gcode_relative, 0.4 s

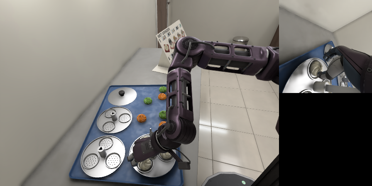R 533 0 66, 10 -25 -96, 97 25 3, 42, tips 12 12 104, 20 67 105, 5 67 105, -8 34 55, -18 33 49. Base. Camera 486 258 555, 10 -79 -61, -99 -6 -9

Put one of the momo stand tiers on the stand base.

G91 G1 X29.5 Y5.3 Z36.8 A8.9 B2.0 C-11.5 S37.1
M100 (thumb) 1.3 3.7 0.0
M100 (index) 0.1 -1.3 0.0
M100 (middle) 0.0 -1.1 0.0
M100 (ring) -0.9 0.0 1.0
M100 (little) -0.2 0.0 1.0
